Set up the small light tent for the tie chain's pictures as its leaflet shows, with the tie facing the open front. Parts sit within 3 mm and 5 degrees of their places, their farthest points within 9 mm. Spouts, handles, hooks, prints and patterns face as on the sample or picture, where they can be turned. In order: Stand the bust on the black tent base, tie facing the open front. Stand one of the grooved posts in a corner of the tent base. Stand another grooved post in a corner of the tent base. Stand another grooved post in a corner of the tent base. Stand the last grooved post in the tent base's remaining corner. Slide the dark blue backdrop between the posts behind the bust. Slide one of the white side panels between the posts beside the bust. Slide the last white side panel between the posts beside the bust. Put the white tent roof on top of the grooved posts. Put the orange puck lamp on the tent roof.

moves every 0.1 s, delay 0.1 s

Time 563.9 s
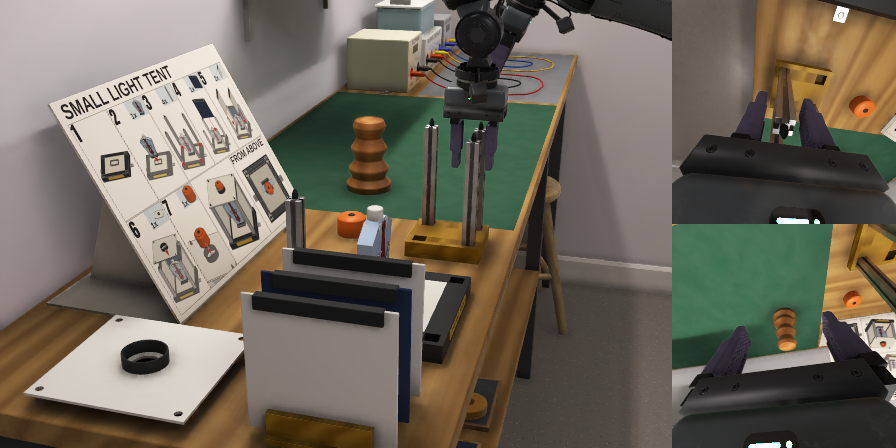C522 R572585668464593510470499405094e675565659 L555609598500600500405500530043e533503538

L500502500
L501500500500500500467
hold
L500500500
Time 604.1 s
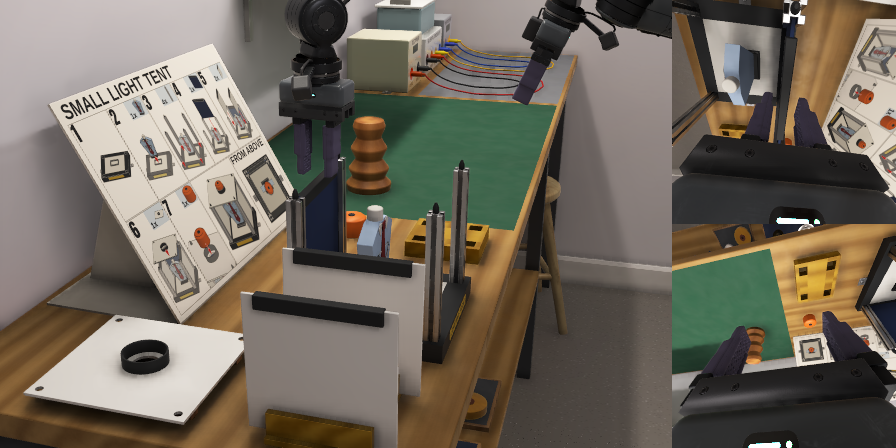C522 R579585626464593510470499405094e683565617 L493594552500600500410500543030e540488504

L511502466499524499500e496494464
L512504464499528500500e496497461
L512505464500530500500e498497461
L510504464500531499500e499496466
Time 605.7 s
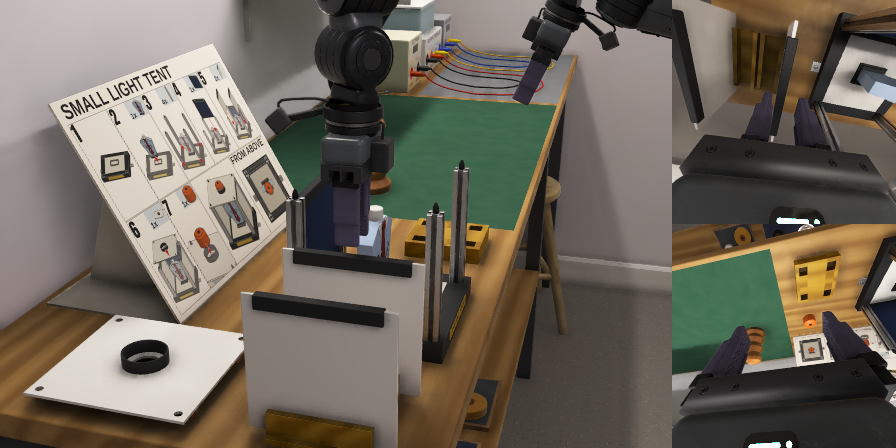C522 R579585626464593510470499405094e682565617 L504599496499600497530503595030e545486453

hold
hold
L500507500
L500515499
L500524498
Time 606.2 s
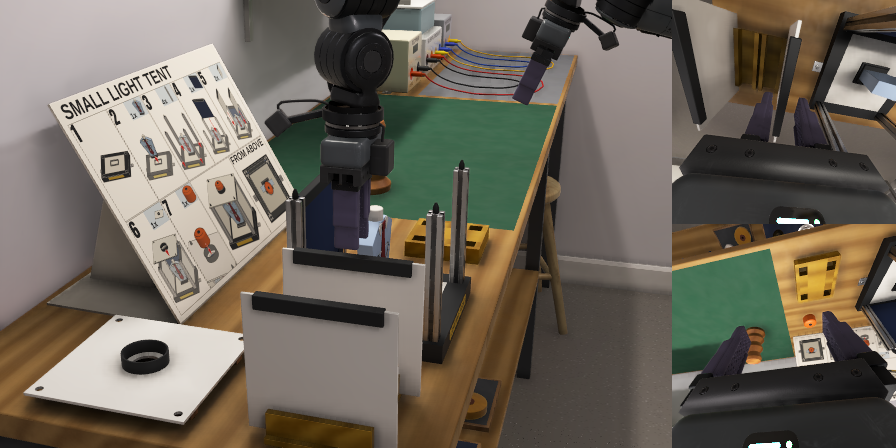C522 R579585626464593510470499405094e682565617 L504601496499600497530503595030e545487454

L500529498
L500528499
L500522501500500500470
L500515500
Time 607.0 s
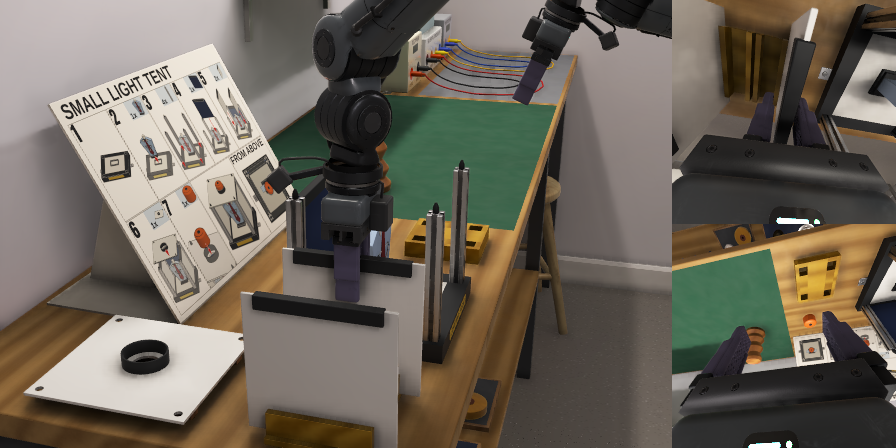C522 R579585626464593510470499405094e682565617 L504616495499600497530503595020e544496459

L500500500
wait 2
L500491500
L500480501
L499464502
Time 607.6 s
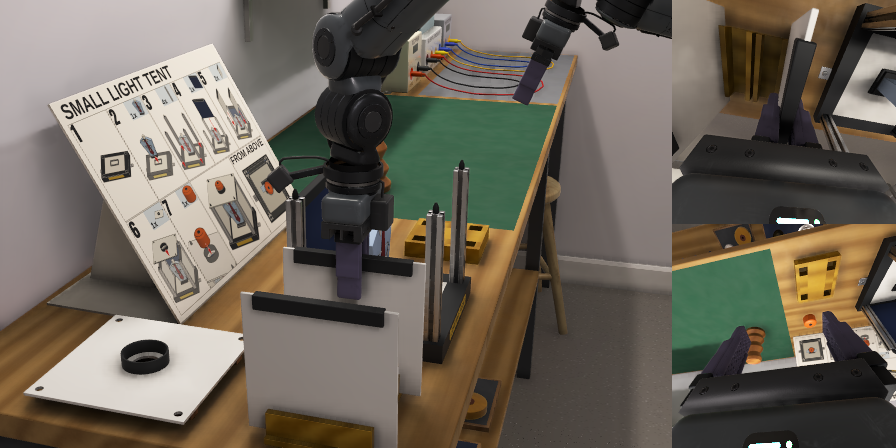C522 R579585626464593510470499405094e682565617 L504614495499600497530503595017e544495458

L500453503
L500447504e504468488
L501447506
L502448510
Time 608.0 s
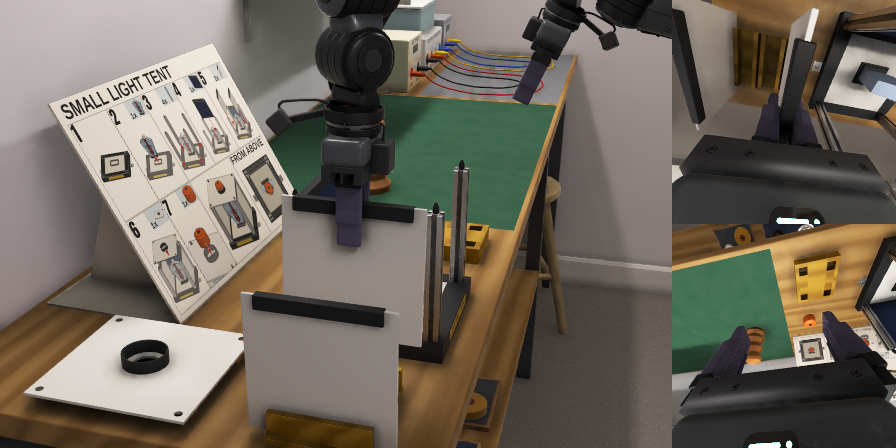C522 R579585626464593510470498405094e682565617 L504596496499600497530503595017e545484453

L504449513
L504450517501500500500
L505452523
L507458531
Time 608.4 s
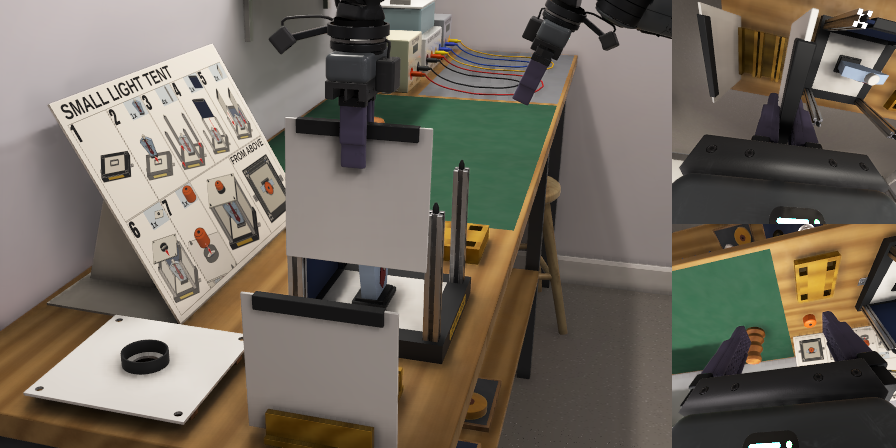C522 R579585626464593510470498405094e682565617 L506571503499600498529502596017e547472451

L509465538500500499500e494479522
L510476544501500499500e493476530
L511486548e492481534
L512495550
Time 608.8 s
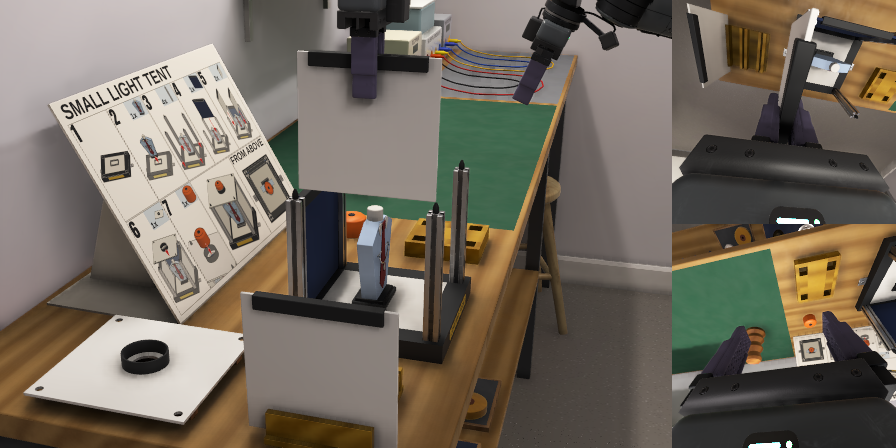C522 R579585626464593510470499405094e682565617 L510558520499600499529501596017e544463463

L512501552
L512505551
L512504551501500500500
L512504551
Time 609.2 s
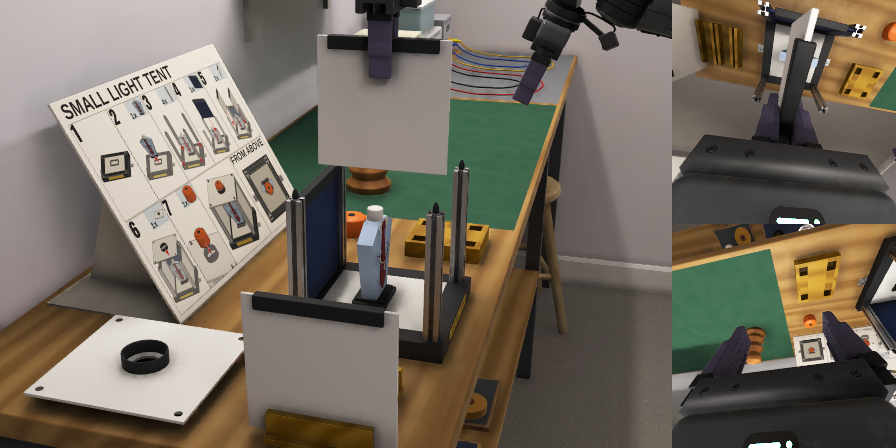C522 R579585626464593510470499405094e683565617 L515558540500600499529501596017e541464477

L512504550
L511504545e501502541
L509503537501500500500
L506503525
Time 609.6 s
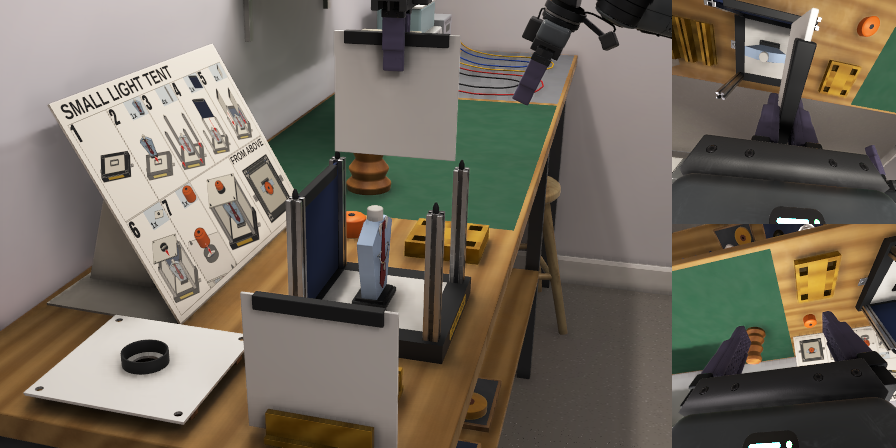C522 R579585626464593510470499405094e682565618 L521560563500600499530501596017e541466498

L503504515
L501503507
L500500502
hold
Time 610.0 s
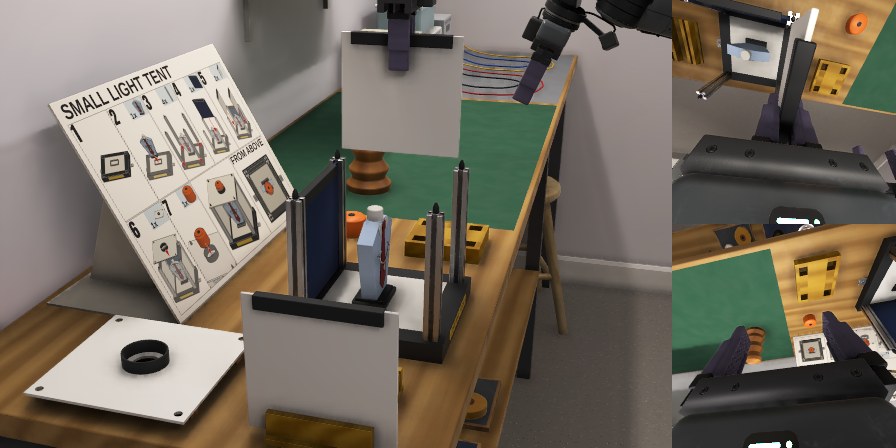C522 R579585626464593510470499405094e682565617 L523562569500600500529500596017e541467502

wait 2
L499499499
L499500499
L499502499
L499504500
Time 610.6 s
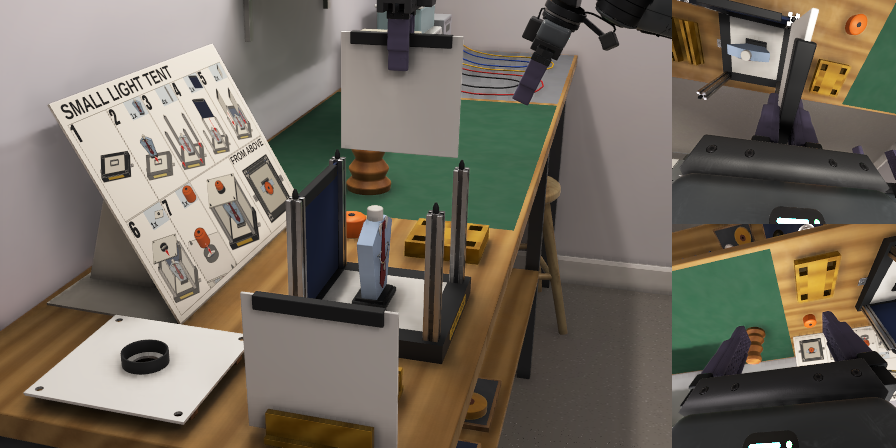C522 R579585626464593510470499405094e682565617 L522562569500600500529500596017e541467502

L500505500
L500505500
L500505500
L500505500
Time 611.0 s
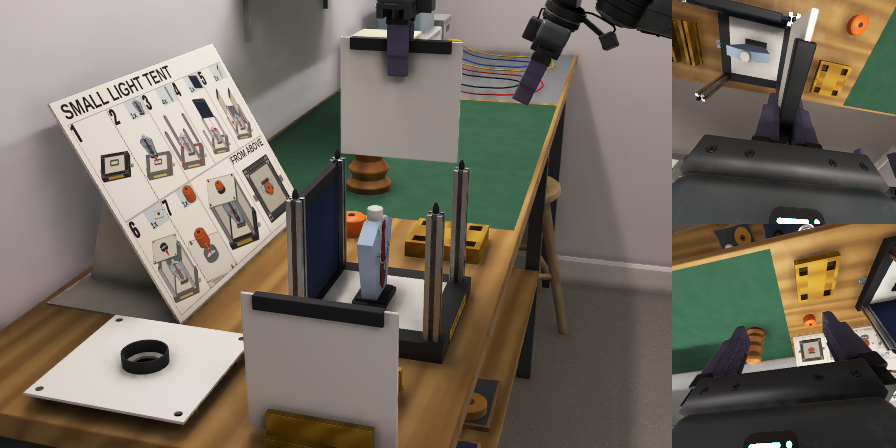C522 R579585626464593510470499405094e682565617 L522564569500600500529500596017e541469502

L500505500
L500505500
L500505500
L500504500
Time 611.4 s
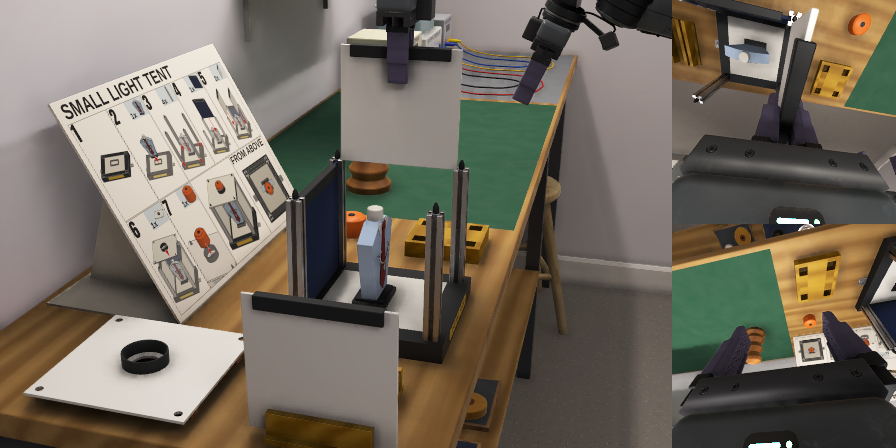C522 R579585626464593510470499405094e682565617 L522567569500600500530500596017e540471502

L499502500
hold
L500500500
hold
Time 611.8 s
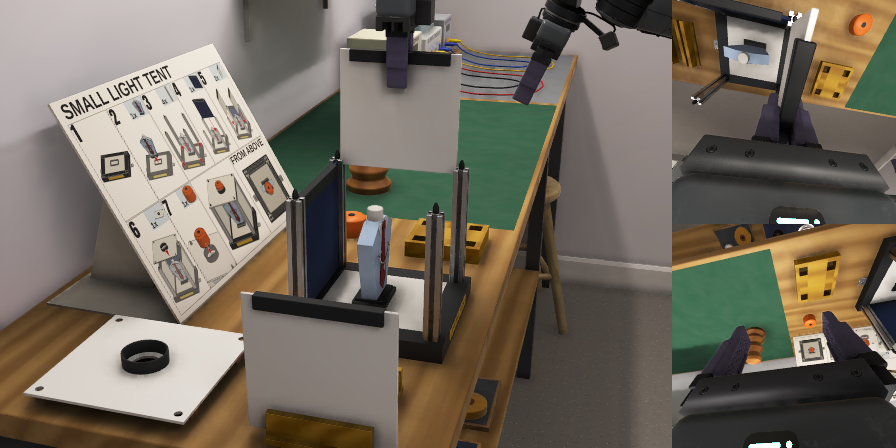C522 R579585626464593510470499405094e682565617 L522568569500600500529500596017e540471503

hold
hold
L500507500
L500516500
L501529500
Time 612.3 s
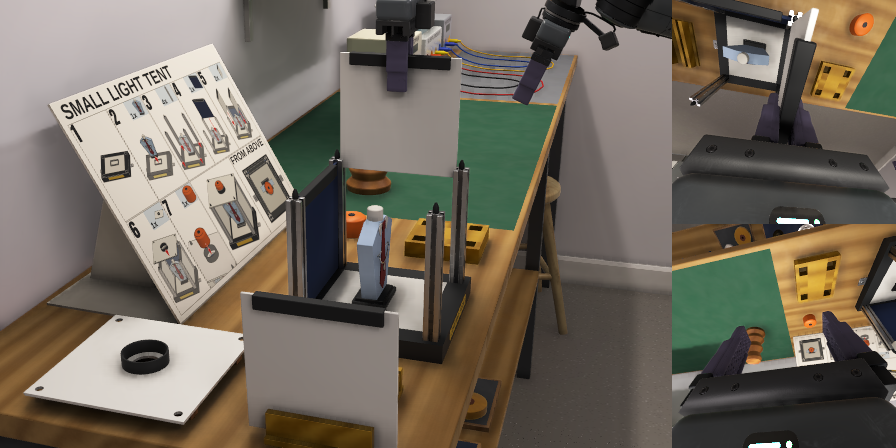C522 R579585626464593510470499405094e682565617 L522570569500600500529500596017e540472503

L501538501
L501543500
L500543500
L499541500
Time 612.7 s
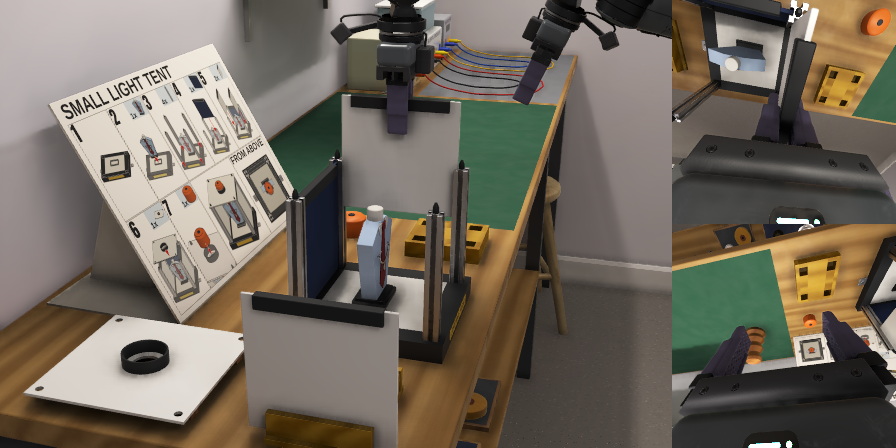C522 R579585626464593510470499405094e682565617 L522587569500600500529500596017e540482506

L500538500
L500533500e504518508
L500527500
L499521500
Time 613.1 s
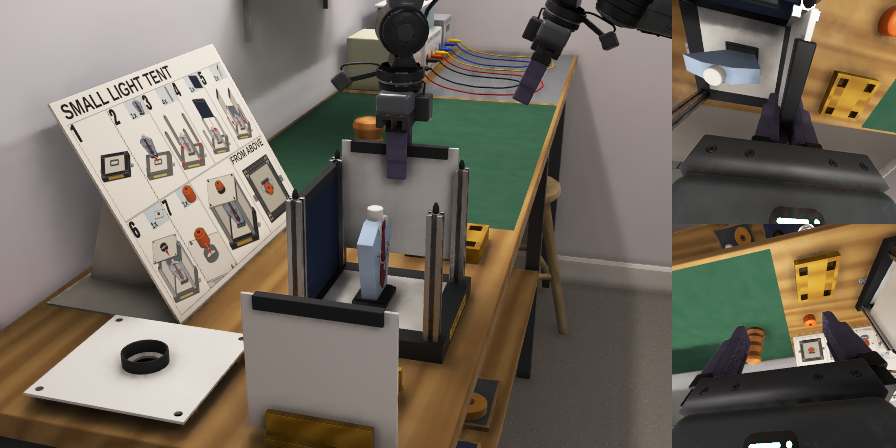C522 R579585626464593510470499405094e683565617 L522605569500600500530500596017e542494510

L500517500
L500511500
L500506500
L499502500
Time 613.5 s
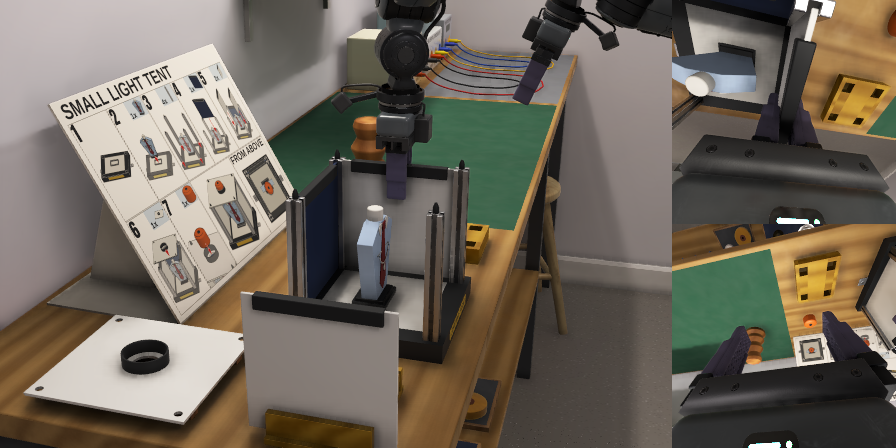C522 R579585626464593510470499405094e683565617 L522611569500600500530500596017e543498512

hold
hold
L500500500500500500514
hold
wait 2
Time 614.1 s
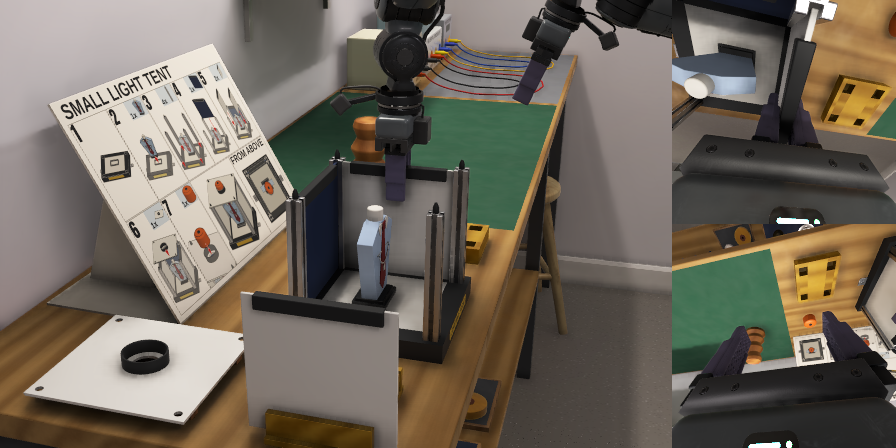C522 R579585626464593510470499405094e683565617 L522611569500600500530500596017e543498512

hold
hold
L500498500
L500491500
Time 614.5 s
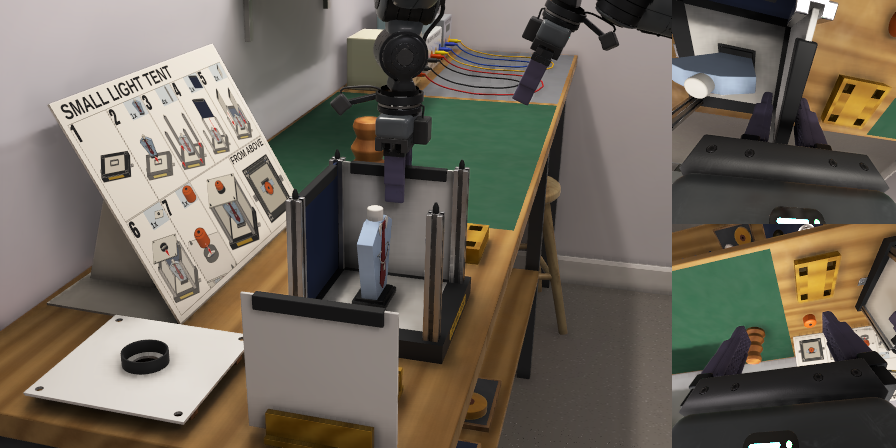C522 R579585626464593510470499405094e683565617 L522611569500600500530500596031e543498512

L500481500
L499469500
L500463499
L498470494
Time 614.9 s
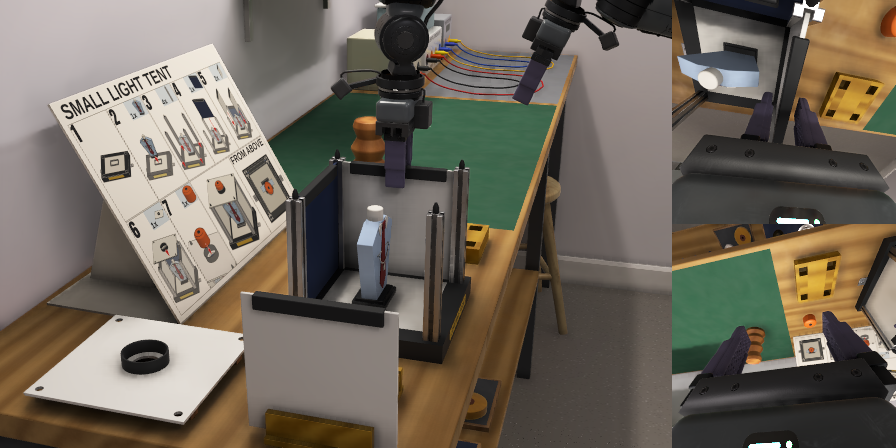C522 R579585626464593510470499405094e683565617 L522601569500600500530500596031e541490508

L496483485
L493494470
L489501457e495493464
L487506450501500500500e495494459
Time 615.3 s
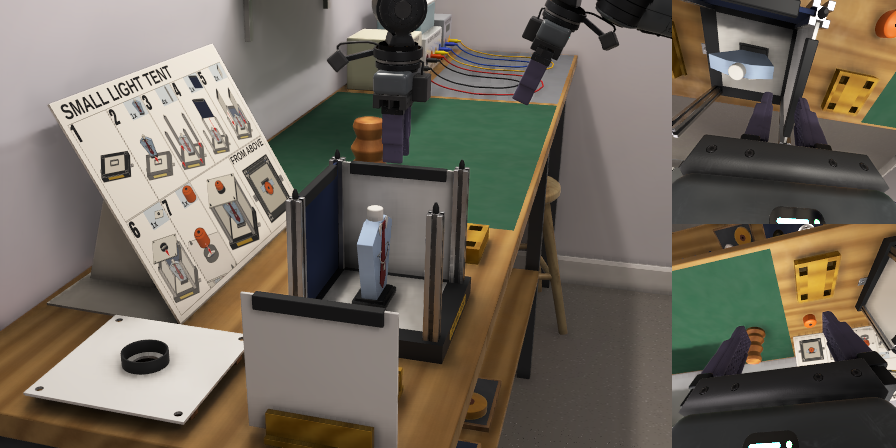C522 R579585626464593510470499405094e683565617 L520594559500600500530500596031e538486497

L486506449
L487506448
L487505448
L486505448
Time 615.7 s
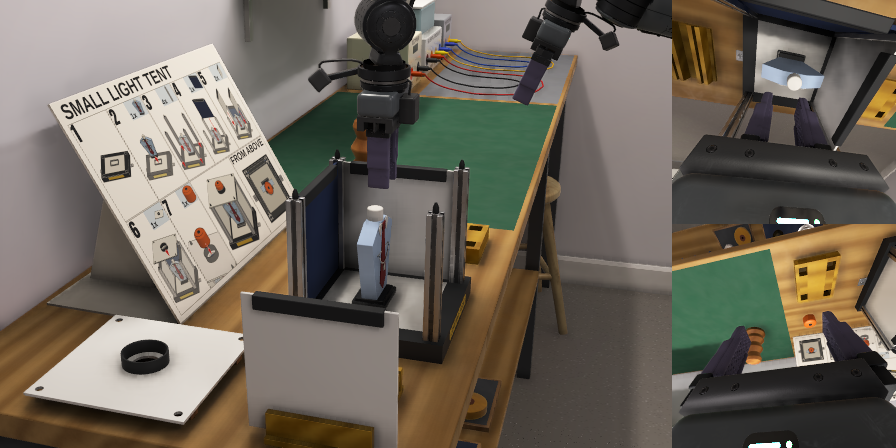C522 R579585626464593510470498405094e683565617 L514596540500600501530499596031e538484483

L486504448
L486502449501500500500e508504460
L487501448
L487501447
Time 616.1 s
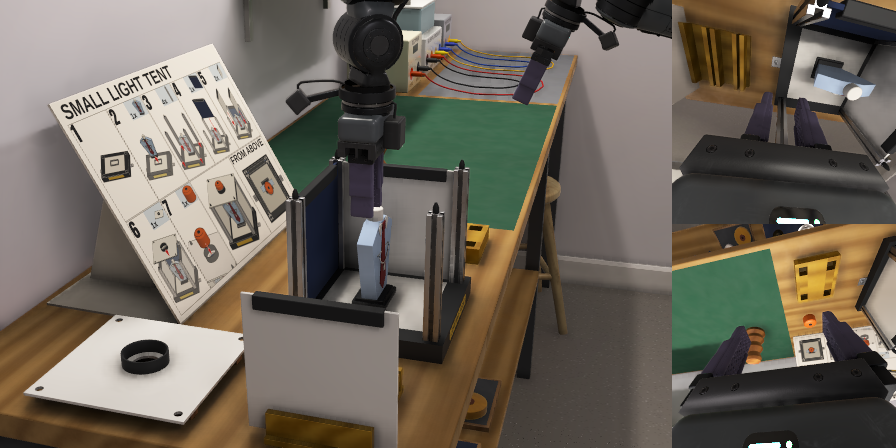C522 R579585626464593510470498405094e683565617 L507598514500600502530498595031e542485461

L486499449e512504468
L486498448500500499500e513504471
L487498447
L486498448
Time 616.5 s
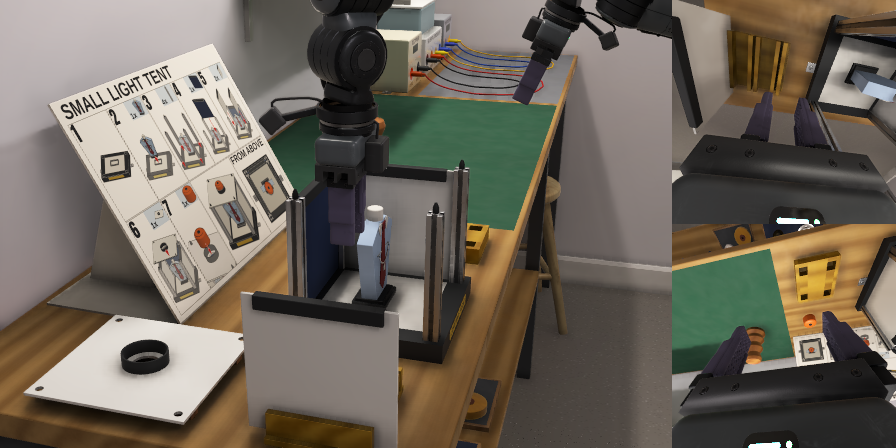C522 R579585626464593510470498405094e682565617 L501598491501600502530498595031e547486449

L486498450e512505480
Re500500500 L488500454
L491502462501501500500
L492503474
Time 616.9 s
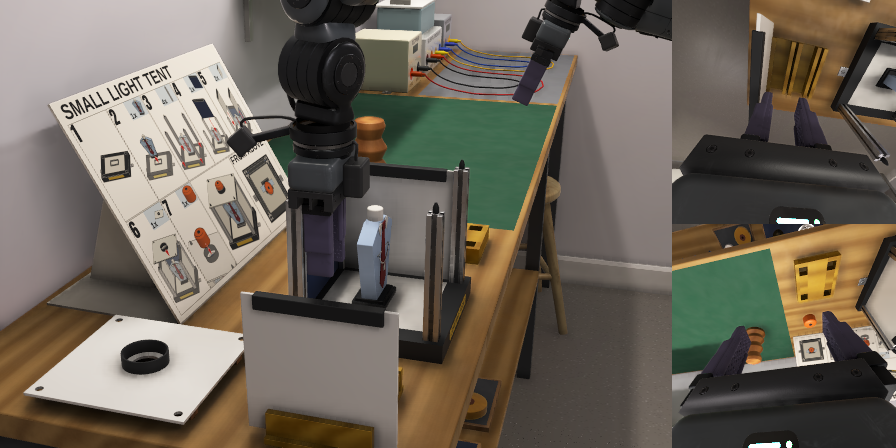C522 R579585626464593510470499405094e682565617 L495597470501600503530497595031e551486442

L497506484
L498503494
hold
hold
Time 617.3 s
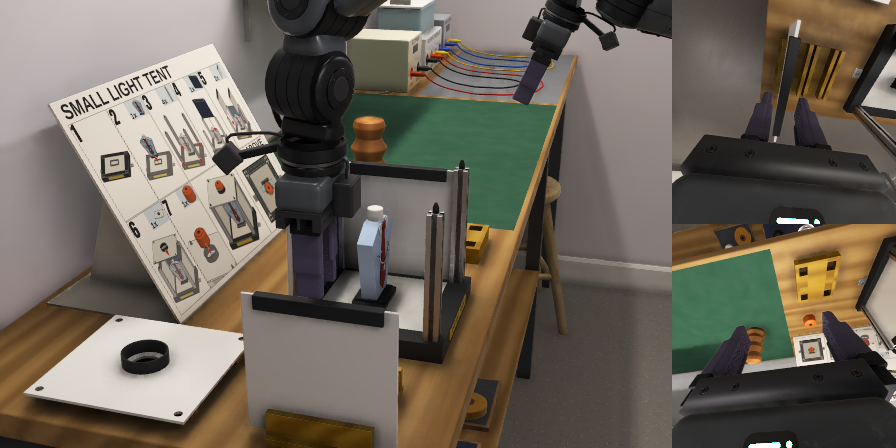C522 R579585626464593510470499405094e683565617 L494599464501600503531496595031e551487441

hold
hold
L501507501
L502514502
L502523502
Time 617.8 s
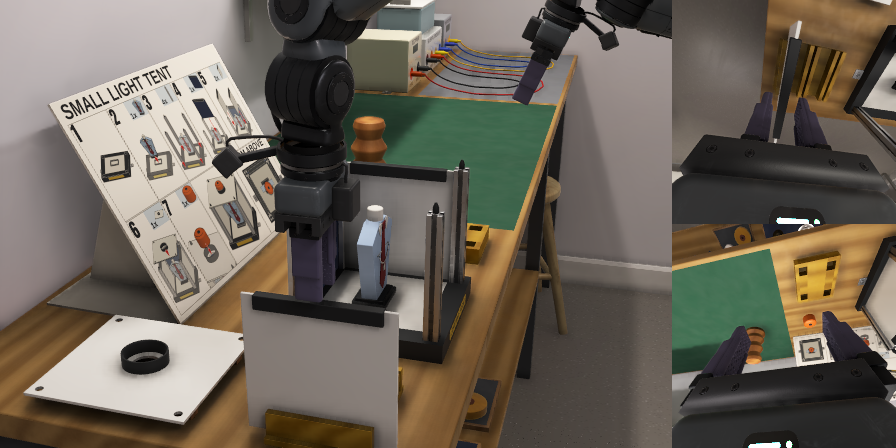C522 R579585626464593510470499405094e682565617 L494601465501600503531497595031e551488442

L501529501
L501528500
L500523500500500500469
L500515500
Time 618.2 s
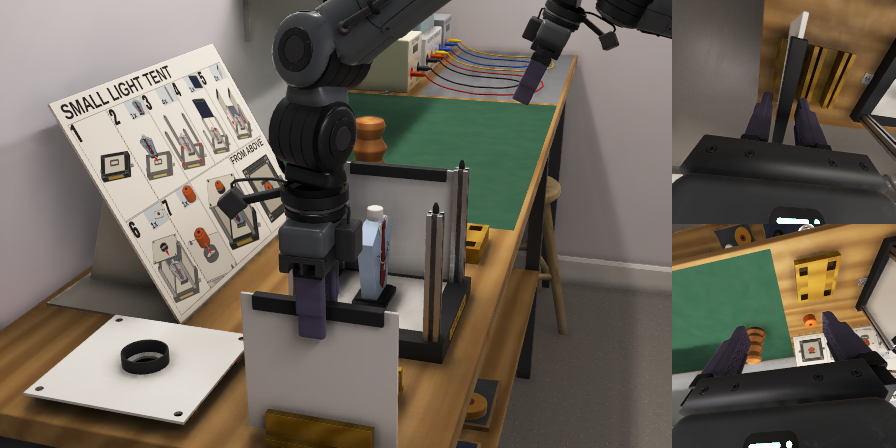C522 R579585626464593510470499405094e682565617 L494613465501600503530497595031e549496447

L501509500
hold
L500501500
hold
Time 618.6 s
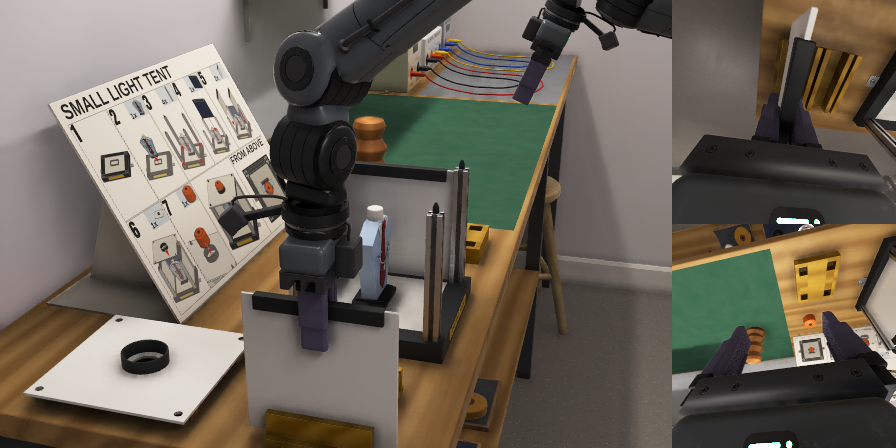C522 R579585626464593510470499405094e682565617 L494616465501600503530497595017e549498447

hold
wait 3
L500491500
L500479500
L499463502
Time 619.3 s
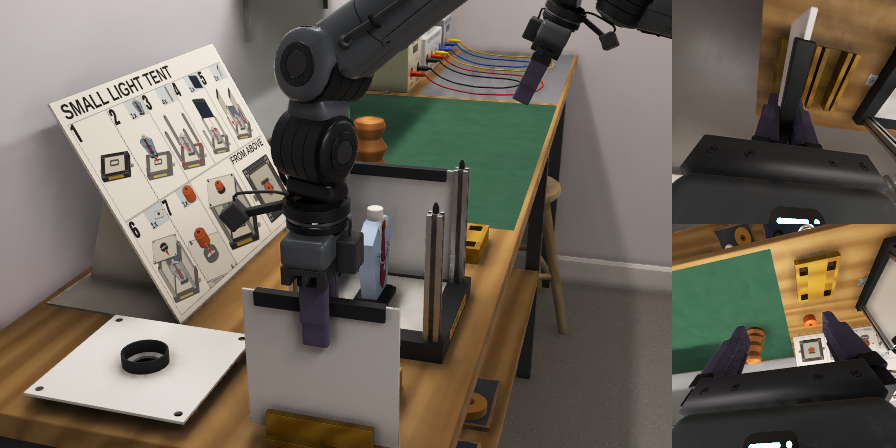C522 R579585626464593510470499405094e682565617 L495611465501600503531497595017e550495445

L500453507499500500500
L503452519
L506457531
L509463540500500500500
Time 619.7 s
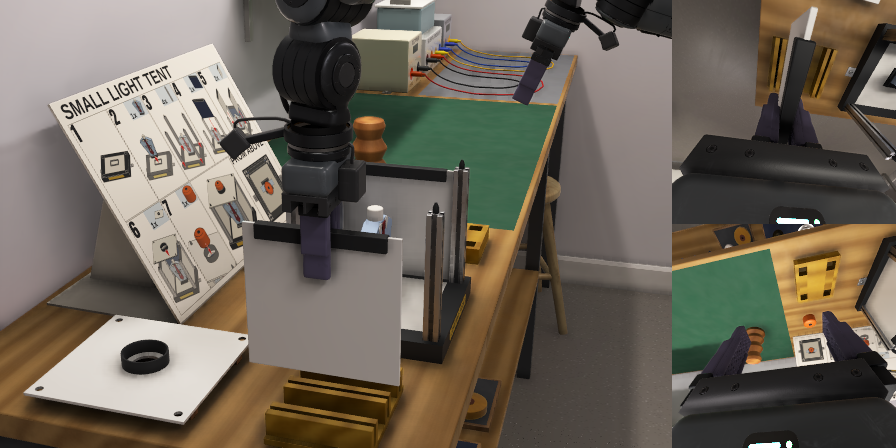C522 R579585626464593510470498405094e682565617 L496592473501600502531498595017e552485441

L510467544
L510469545499500500500
L510470545
L509471545499500500500e490485519
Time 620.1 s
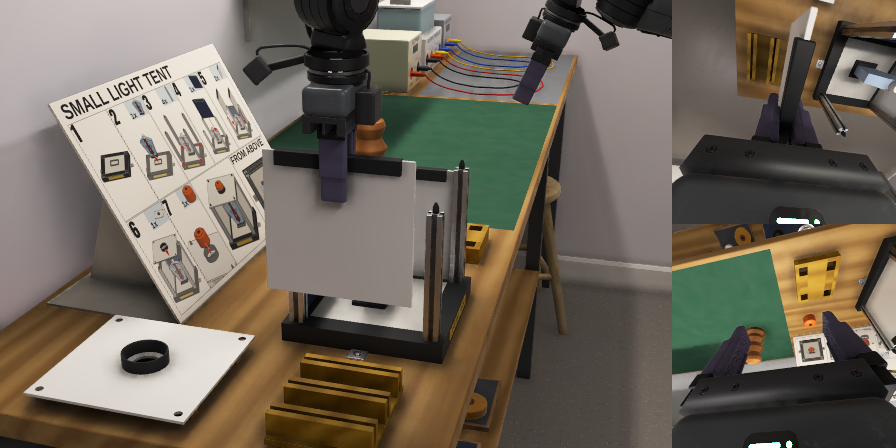C522 R579585626464593510470499405094e682565617 L501578492500600501530499595017e549479445

L510471545e490484521
L510471546e490486523
L510472545500500500500e490484527
L509476541e492479527
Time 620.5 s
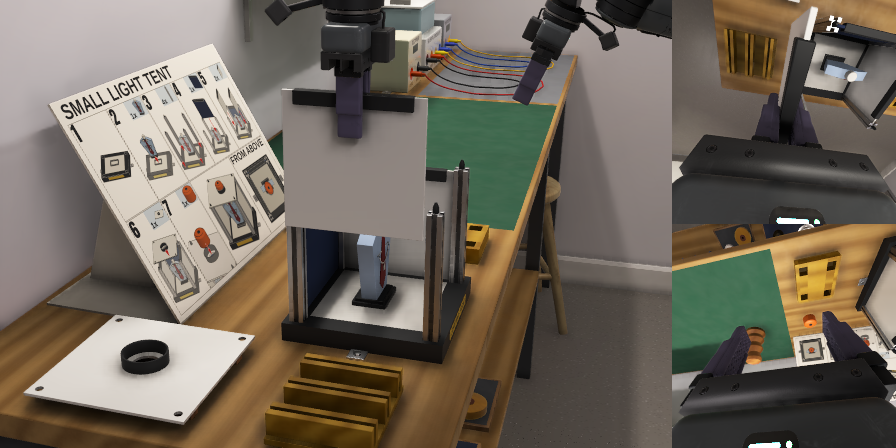C522 R579585626464593510470499405094e682565617 L505567509500600500530500595017e546474452

L508482535e493484526
L505491524500500500500
L503499515
L502502506
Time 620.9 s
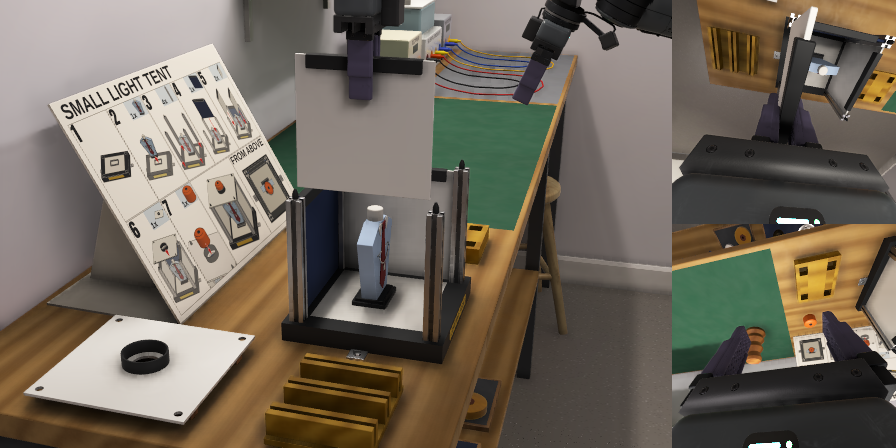C522 R579585626464593510470499405094e682565617 L508561523500600500530500595017e543468463

L500500502
hold
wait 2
L500500499
L500501499
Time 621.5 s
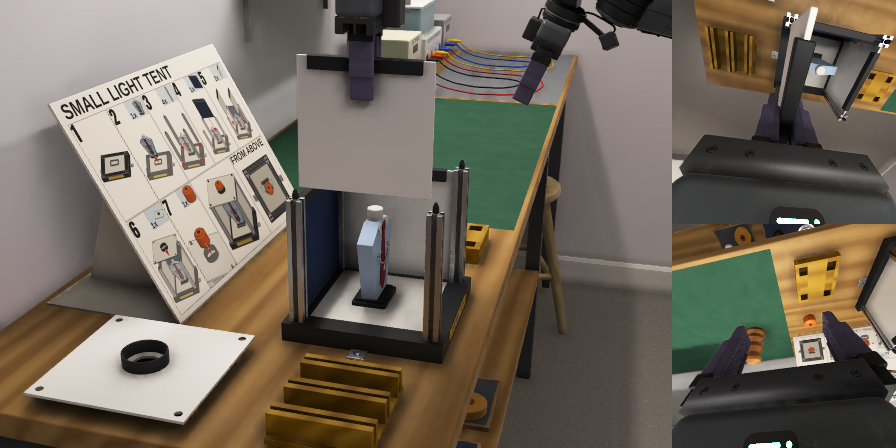C522 R579585626464593510470499405094e683565617 L508562524500600500530500595017e543468463

L500503499
L500504500
L500505500
L499505500
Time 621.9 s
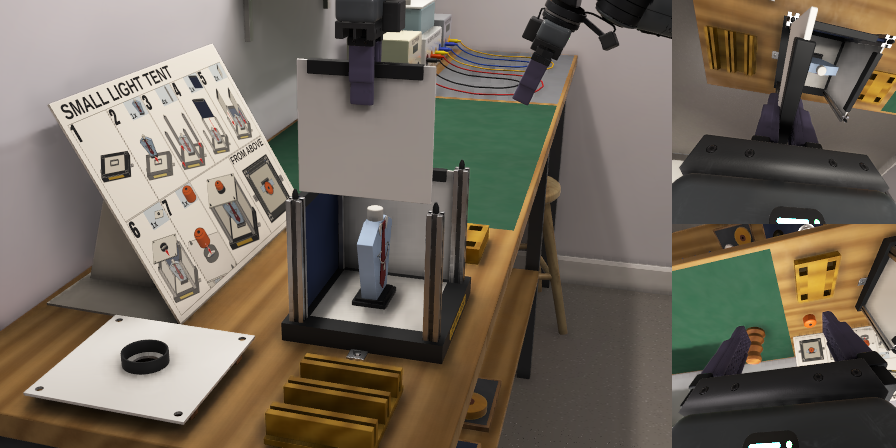C522 R579585626464593510470499405094e683565617 L508564523500600500530500595017e543469463

L499505500
L500505500
L500505500
L500505500
